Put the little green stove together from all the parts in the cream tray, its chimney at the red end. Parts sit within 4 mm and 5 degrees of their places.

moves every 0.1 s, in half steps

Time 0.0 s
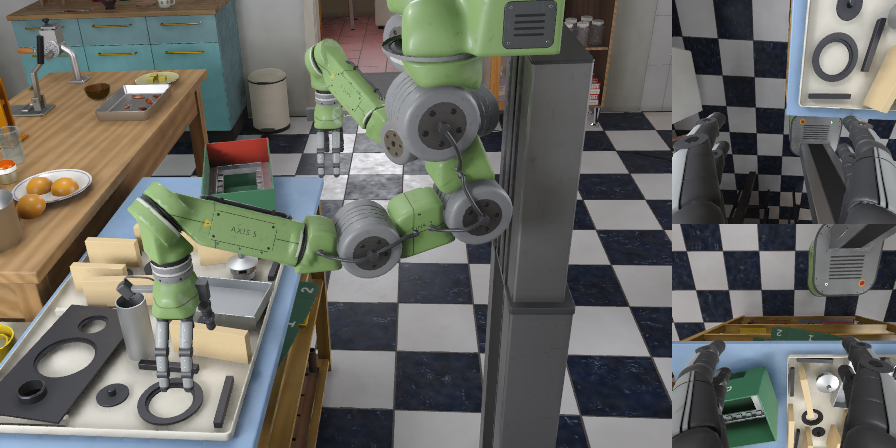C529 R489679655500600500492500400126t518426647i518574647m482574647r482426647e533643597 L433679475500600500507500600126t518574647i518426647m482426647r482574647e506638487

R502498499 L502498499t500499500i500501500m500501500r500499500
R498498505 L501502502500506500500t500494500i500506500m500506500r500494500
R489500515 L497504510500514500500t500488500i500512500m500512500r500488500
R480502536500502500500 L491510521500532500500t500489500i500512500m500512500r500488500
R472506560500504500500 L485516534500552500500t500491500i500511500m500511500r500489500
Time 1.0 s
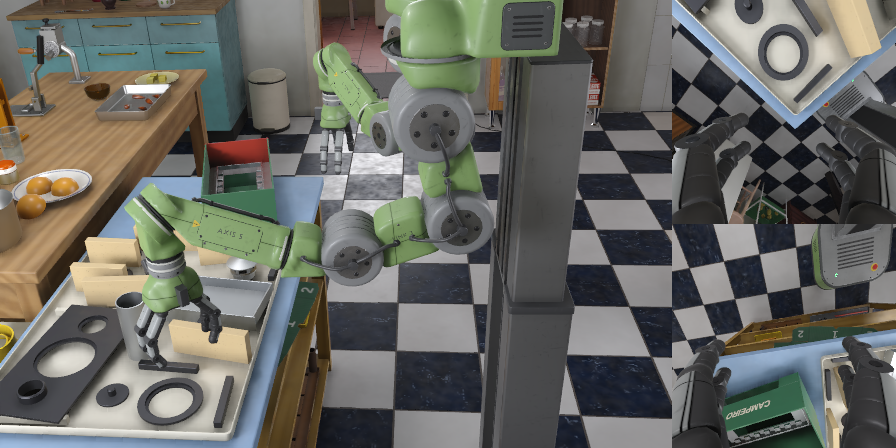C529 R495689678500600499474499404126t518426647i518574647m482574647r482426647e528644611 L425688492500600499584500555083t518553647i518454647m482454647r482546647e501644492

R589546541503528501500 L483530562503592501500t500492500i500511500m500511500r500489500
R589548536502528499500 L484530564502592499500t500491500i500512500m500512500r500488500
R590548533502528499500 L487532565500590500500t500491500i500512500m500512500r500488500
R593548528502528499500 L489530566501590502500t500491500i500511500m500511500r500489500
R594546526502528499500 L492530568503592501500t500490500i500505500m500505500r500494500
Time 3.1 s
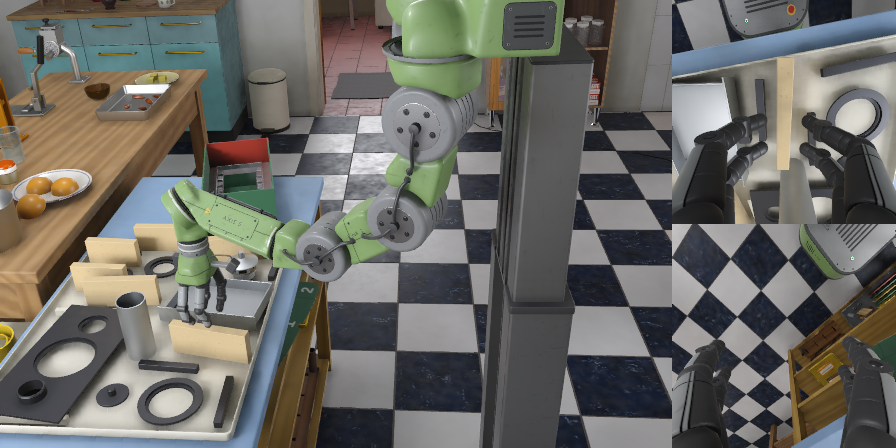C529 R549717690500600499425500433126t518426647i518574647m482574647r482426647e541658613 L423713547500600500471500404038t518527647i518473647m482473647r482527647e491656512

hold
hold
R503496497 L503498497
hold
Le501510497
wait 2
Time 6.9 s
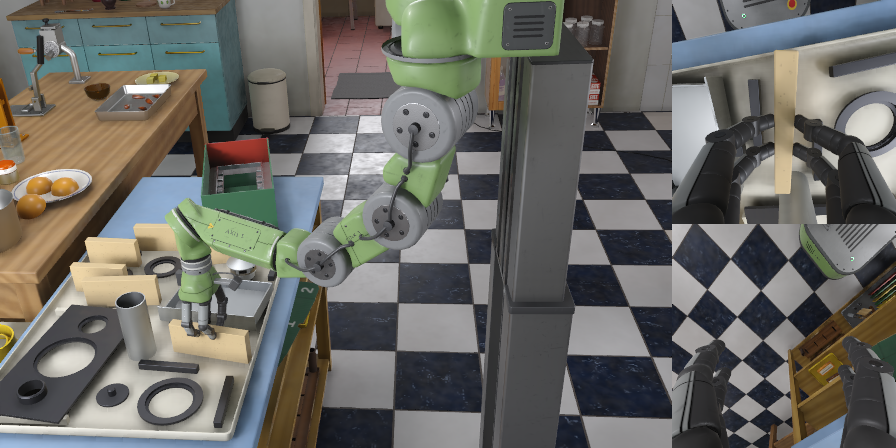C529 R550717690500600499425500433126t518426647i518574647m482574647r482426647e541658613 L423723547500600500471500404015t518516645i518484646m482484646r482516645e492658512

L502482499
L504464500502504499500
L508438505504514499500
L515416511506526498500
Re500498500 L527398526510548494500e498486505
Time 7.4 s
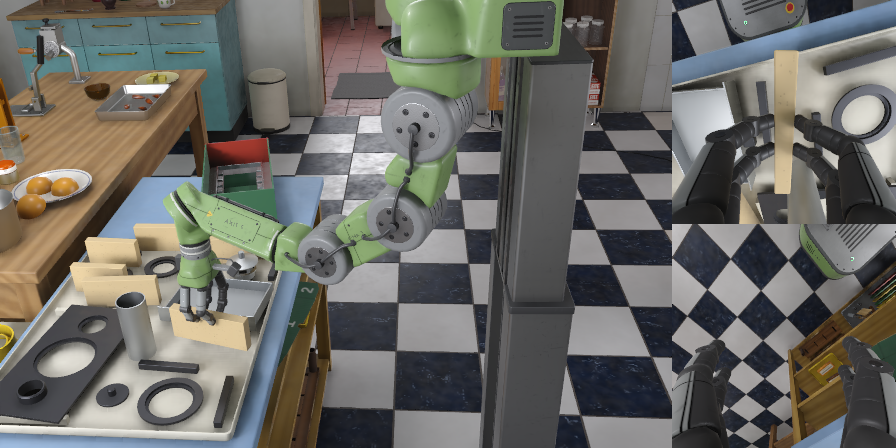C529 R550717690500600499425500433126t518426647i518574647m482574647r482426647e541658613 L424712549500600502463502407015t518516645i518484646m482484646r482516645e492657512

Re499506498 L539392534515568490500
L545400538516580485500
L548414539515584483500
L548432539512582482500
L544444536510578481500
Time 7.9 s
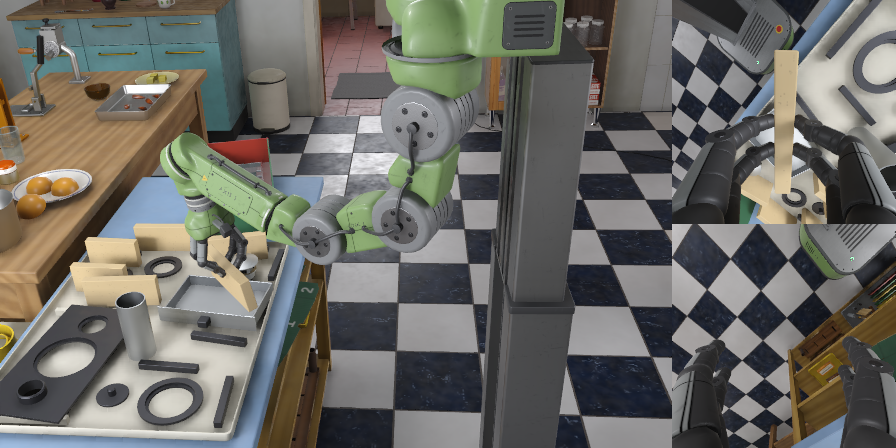C529 R550717690500600499425500433126t518426647i518574647m482574647r482426647e541658613 L436689559516598509415519451015t518516645i518484646m482484646r482516645e490647515

L536460527506562483500
Re500502500 L529472519506546487500e493430516
Re500504500 L518484508503526492500e497452510
Re501504502 L510490503501512497500e498474505
L506496500499504498500
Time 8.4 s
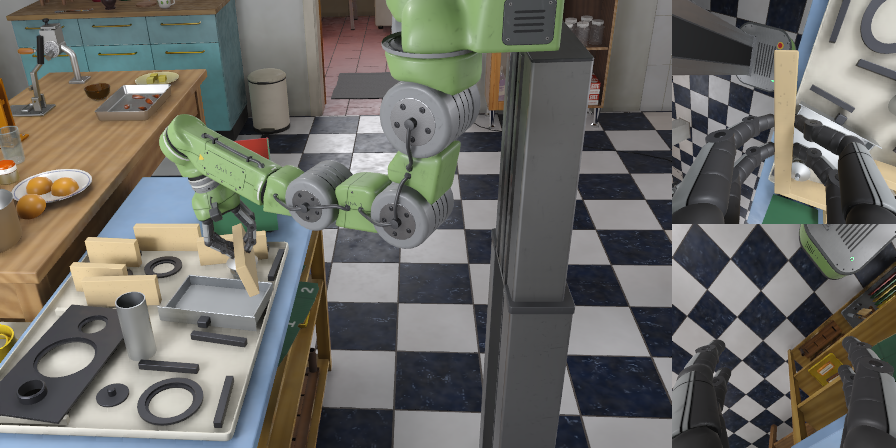C529 R550717690500600499425500433126t518426647i518574647m482574647r482426647e541659613 L442683563528596505405528484015t518516645i518484646m482484646r482516645e489634519

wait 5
L501498497
hold
hold
L503498497
hold
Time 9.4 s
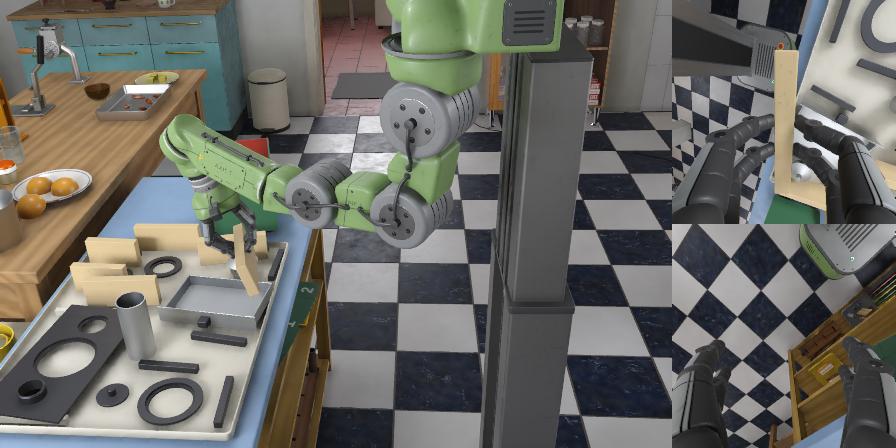C529 R550717690500600499425500433126t518426647i518574647m482574647r482426647e541659613 L442683563528596504405529485015t518516645i518484646m482484646r482516645e489634519

hold
B501497500
B502492500
B503485500
B504479499
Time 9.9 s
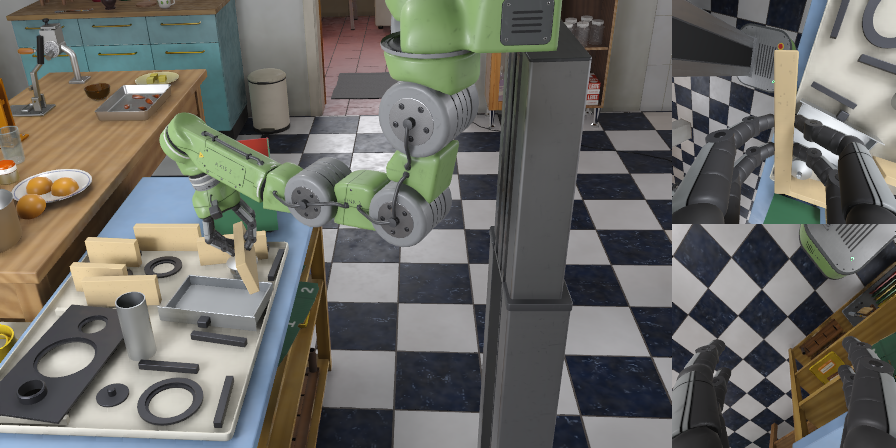C529 R549716693500600500425500433126t518426647i518574647m482574647r482426647e541659617 L442683567528596505405529485015t518516645i518484646m482484646r482516645e488634522

B505474499
B506468499
B507463500
B508458499
B509454499
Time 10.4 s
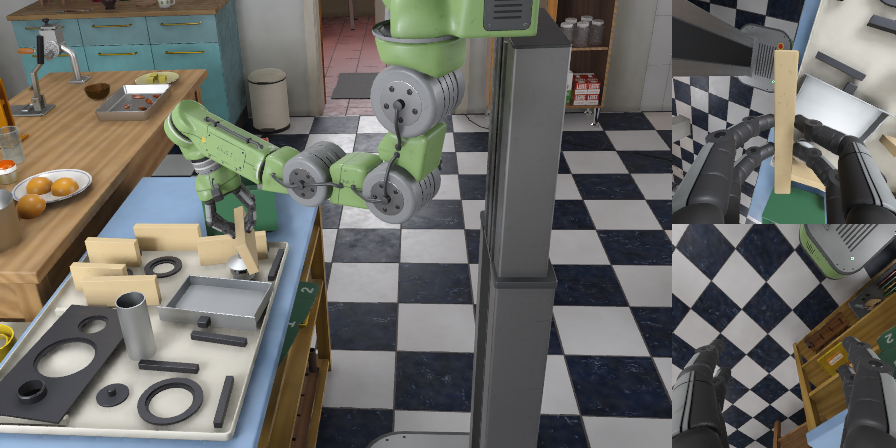C529 R548717712500600500425500434126t518426647i518574647m482574647r482426647e539659634 L440683586528596504405529485015t518516645i518484646m482484646r482516645e486634539

B510449499
B510446499
B511442499
B511441499
B512439499
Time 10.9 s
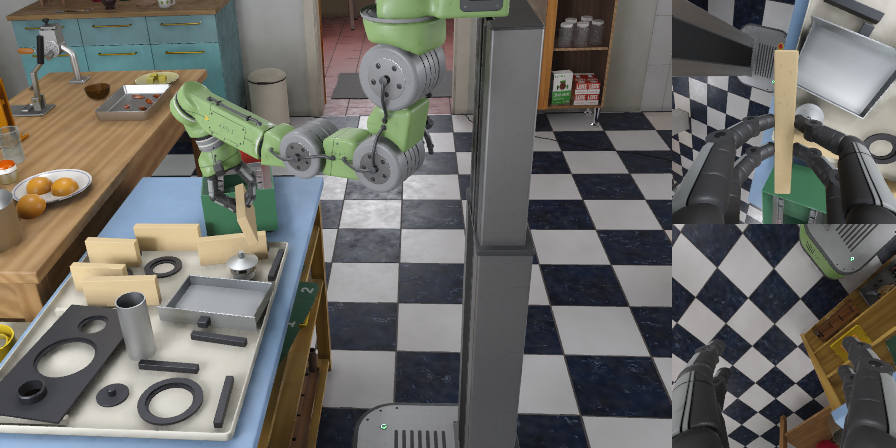C529 R545717742500600499425500434126t518426647i518574647m482574647r482426647e536659662 L436683616528596504405529485015t518516645i518484646m482484646r482516645e483634568

B512438498
B512436498
B512437499
B512438499
B512439499
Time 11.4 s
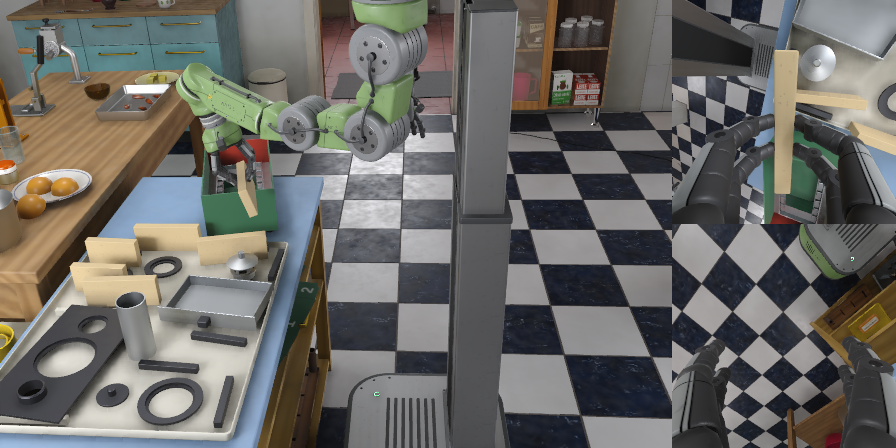C529 R542717775500600499425500434126t518426647i518574647m482574647r482426647e533659695 L433683650528596504405529486015t518516645i518484646m482484646r482516645e480634601

B511441498
B511443499
B511446499
B510450499
B509454499
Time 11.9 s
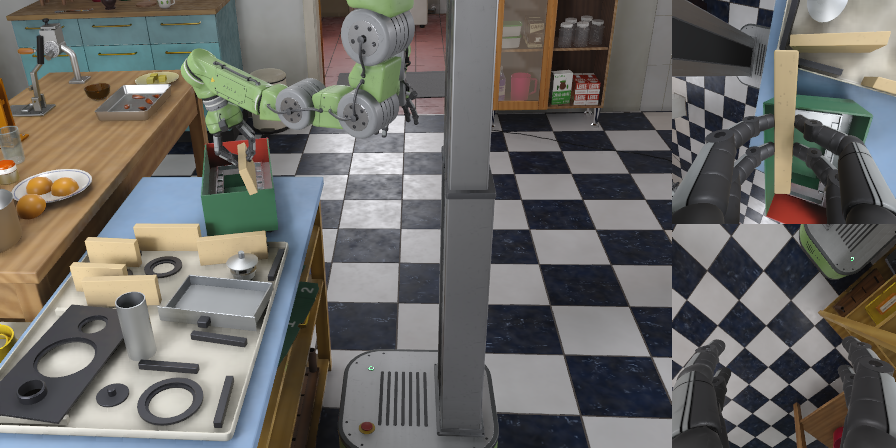C529 R540717803500600499424500435126t518426647i518574647m482574647r482426647e530659724 L430683679528596503405529486015t518516645i518484646m482484646r482516645e476634631

B508458499
B507462499
B506468499
B505474499
B504480500
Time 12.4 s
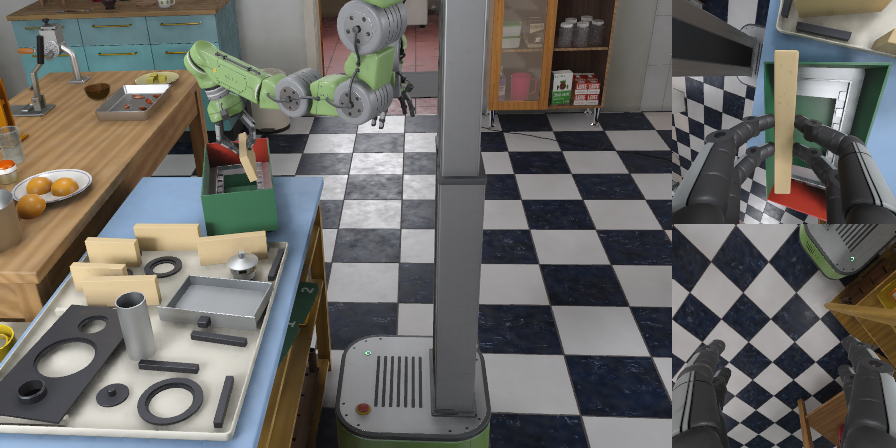C529 R539717819500600499424500435126t518426647i518574647m482574647r482426647e529659743 L429683695528596503405529486015t518516645i518484646m482484646r482516645e475634649

B503485500
B502491500
hold
hold
hold
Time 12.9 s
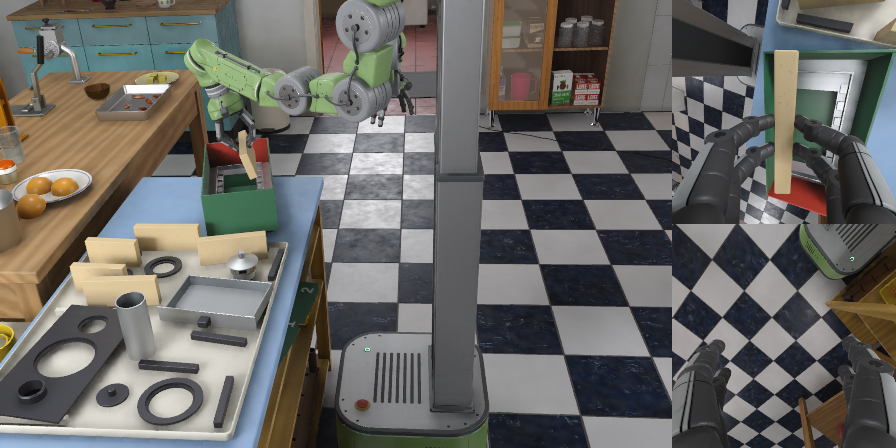C529 R538717823500600500424500435126t518426647i518574647m482574647r482426647e528659747 L428683699528596504405529487015t518516645i518484646m482484646r482516645e474634654

hold
hold
hold
L502510499
L503528497e504512498
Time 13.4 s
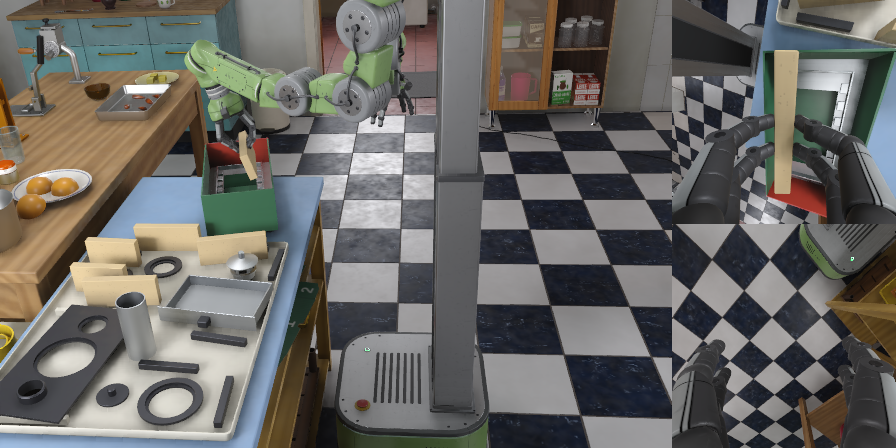C529 R538717824500600499424500435126t518426647i518574647m482574647r482426647e528659747 L428685699529596503405529486015t518516645i518484646m482484646r482516645e474634654

L506554493500502500500e506520498
L505572496
L505572496
L502554499
L502532499
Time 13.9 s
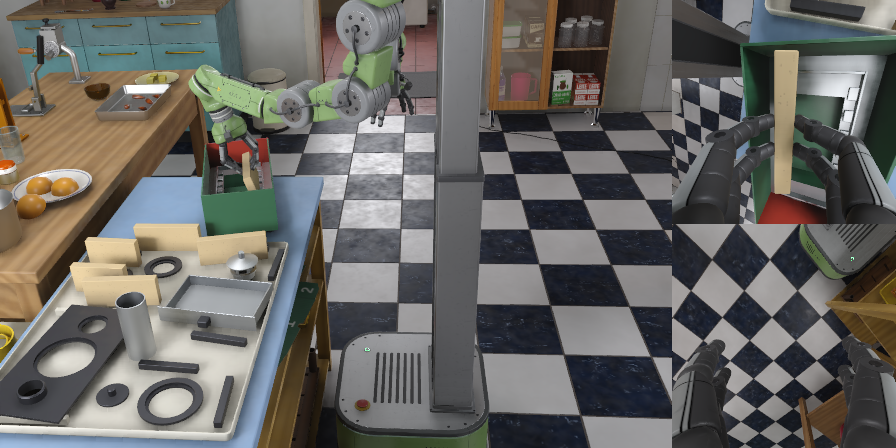C529 R538717823500600500424500435126t518426647i518574647m482574647r482426647e528659747 L429700699529596503405529487015t518516645i518484646m482484646r482516645e475642654

L504516498
Li500527486r500475488
hold
L501496497
hold
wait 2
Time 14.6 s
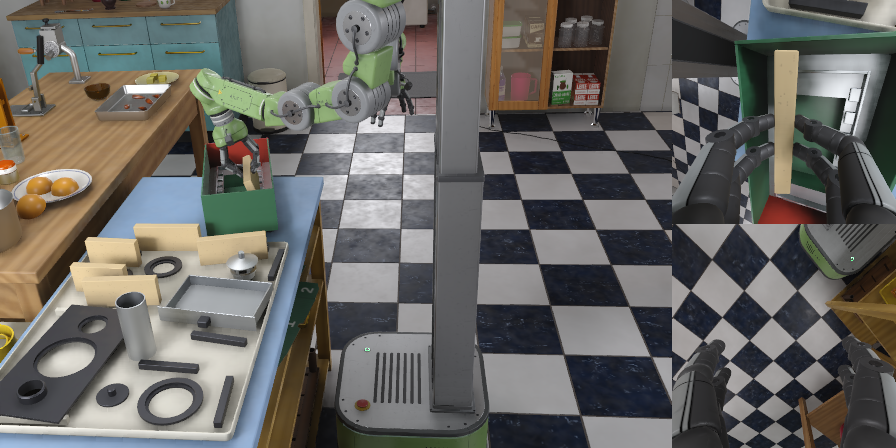C529 R538717823500600499424500435126t518426647i518574647m482574647r482426647e528659747 L429703699528596503405529487015t518516645i518484646m482484646r482516645e475643653

hold
hold
L508498492
L514500486502500499500
L523504486
L528504490
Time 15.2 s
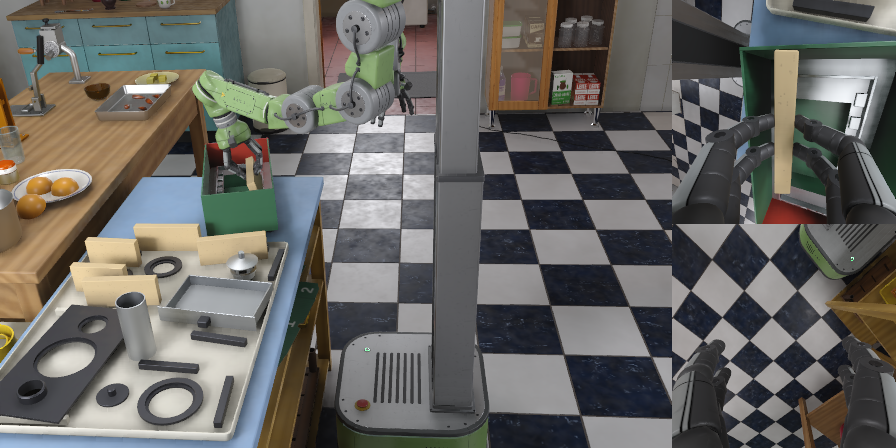C529 R538717823500600499424500435126t518426647i518574647m482574647r482426647e528659747 L432703697529596504405529488015t518516645i518484646m482484646r482516645e477645652

L533504495
L532504500
L522510502
L513514499
L506514498
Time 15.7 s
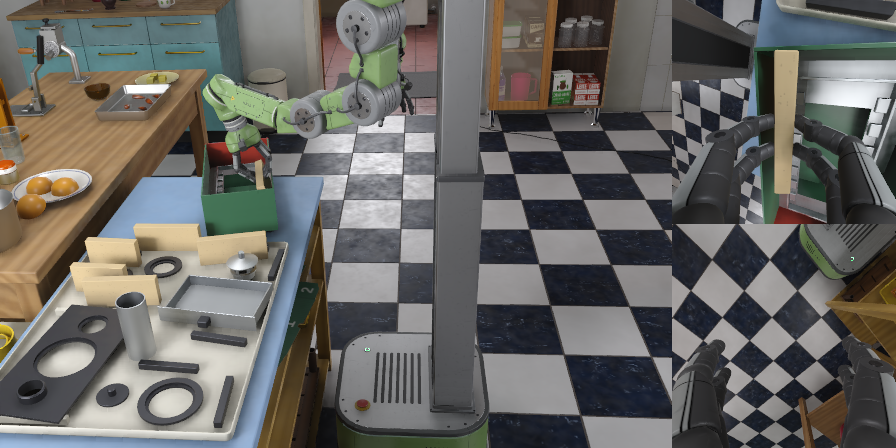C529 R538717823500600499424500435126t518426647i518574647m482574647r482426647e528659747 L437706697529596504405529487015t518516645i518484646m482484646r482516645e482647650

L501508497
L501504497
hold
hold
L502496499
L502498499t500486494i500521491m500520491r500481492
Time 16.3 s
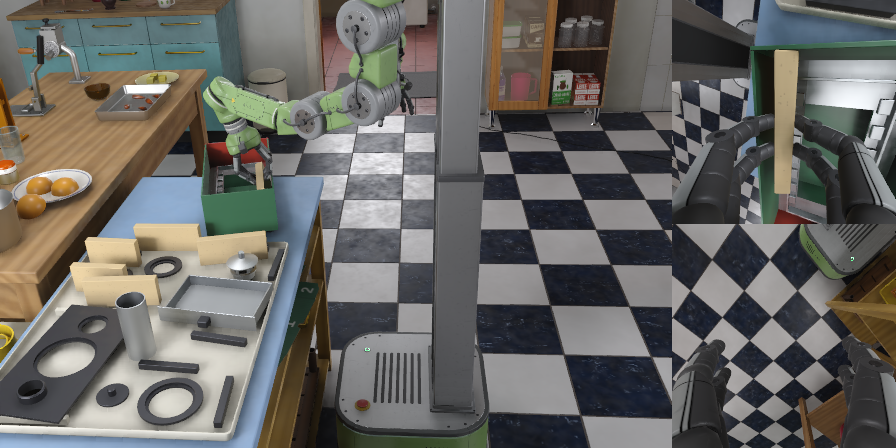C529 R538717823500600499424500435126t518426647i518574647m482574647r482426647e528659747 L437708697529596504405529487015t518516645i518484646m482484646r482516645e482648650

Lt500495499i500507498m500507498r500493498
Lt500501500i500499500m500499500r500501500
Lt500501500i500499500m500499500r500501500
L501496497
L501492497
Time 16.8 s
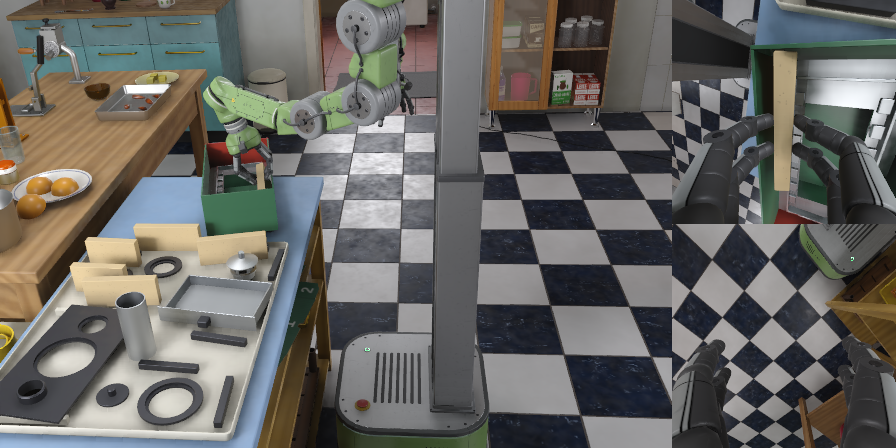C529 R538717823500600499424500435126t518426647i518574647m482574647r482426647e528659747 L438707697529596504405529488020t518518646i518481646m482481646r482518646e482648650

L501488497
L501484497i500502499
L501484497m500502499
L501488497t500501500i500499500m500499500r500501500
Lt500502500r500502500
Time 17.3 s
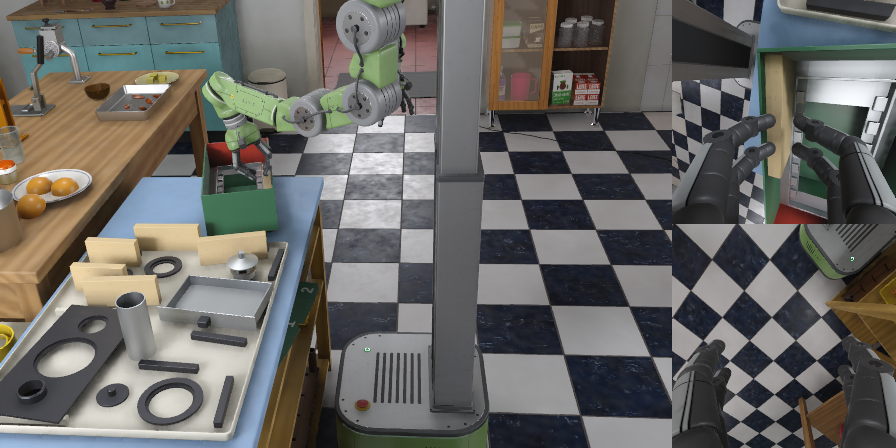C529 R538717823500600499424500435126t518426647i518574647m482574647r482426647e528659747 L437704697529596504405529488019t518517646i518483646m482483646r482518646e482646650

Lt500502501i500498501m500498501r500502501
Li500498501m500498501
L501498497
Lt500501500
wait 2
L501486497t500505500i500495500m500495500r500505500
L500472494501496502500t500507500i500493500m500493500r500507500
L489458479497484503500i500493500
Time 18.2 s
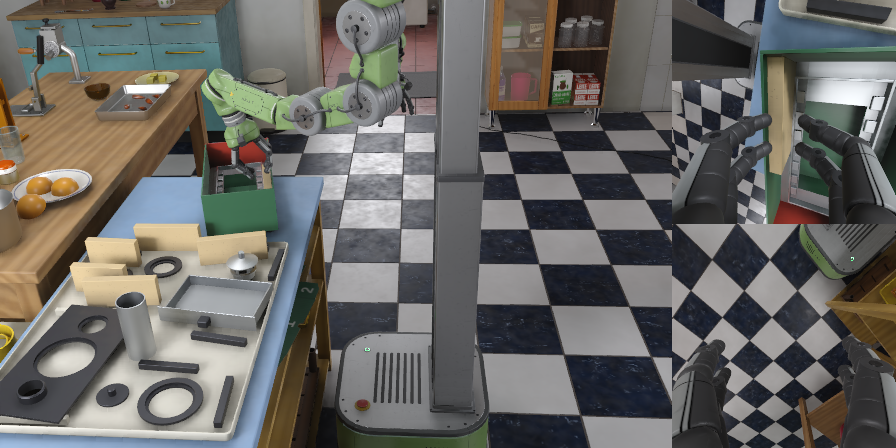C529 R538717823500600499424500435126t518426647i518574647m482574647r482426647e528659747 L437702697528596504405529487031t518524647i518477647m482477647r482523647e482645650

L477456455492466506500m500496500r500504500
L462466429489444509500
L456482408487428510500
L455494397485420511500
L458500392486416512500
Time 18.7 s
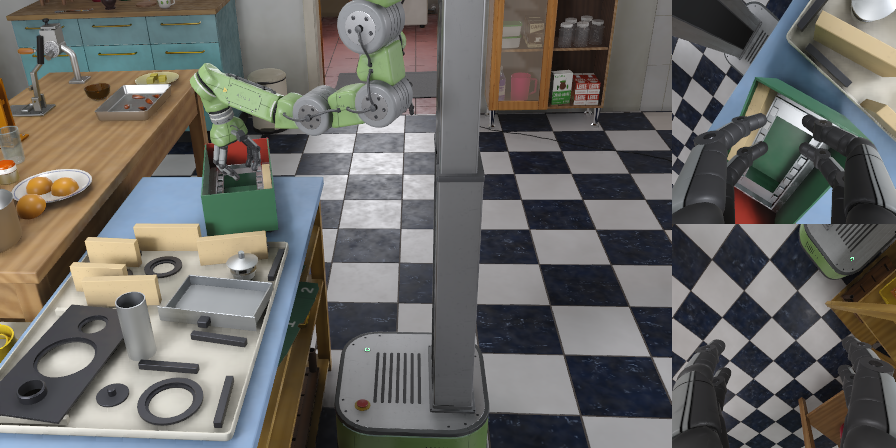C529 R538717823500600499424500435126t518426647i518574647m482574647r482426647e528659747 L427695679518598507423519439038t518527647i518473647m482473647r482527647e485642641

L466502391486416512500
Re500498500 L472504390486416512500e524516464
L480518394485418511500
L486536398487424510500
L491554415489436509500
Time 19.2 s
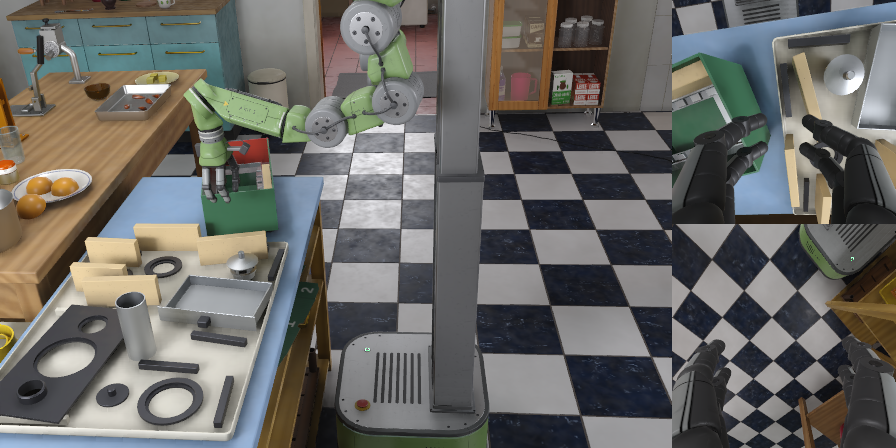C529 R538717823500600499424500435126t518426647i518574647m482574647r482426647e528659747 L420699652505600503483504401038t518527647i518473647m482473647r482527647e491646632

L497566434492452508500
L500560457496468506500
L500546474497482503500
L502528488497492503500
L502514495
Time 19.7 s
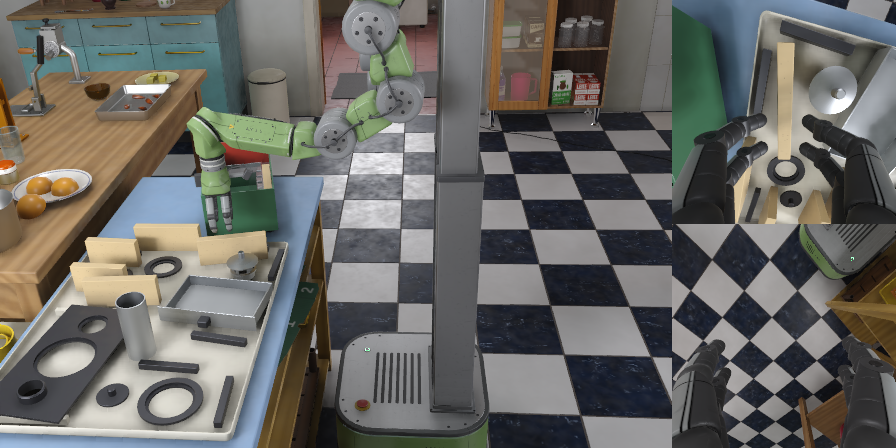C529 R538717823500600500424500435126t518426647i518574647m482574647r482426647e528659747 L419712641500600500511500401038t518527647i518473647m482473647r482527647e495652629

hold
L502500499500500500500
hold
hold
hold
L501498497
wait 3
L501508497
